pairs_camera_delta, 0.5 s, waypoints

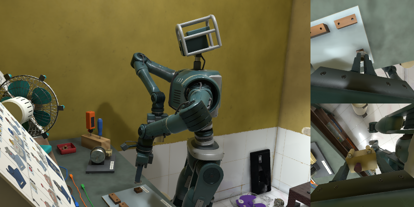R 9 174 1466, -3 98 19, 99 1 12, 73. L -74 315 1144, -20 96 19, -3 -20 98, 11. Base. Camera 1440, 3 -98 -19

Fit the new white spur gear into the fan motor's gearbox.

R: position x=+0 y=+0 z=+0 grip=-10 | L: position x=-64 y=-87 z=+127 grip=-2 | base forward=+0 left=+0 turn_left=+0.0
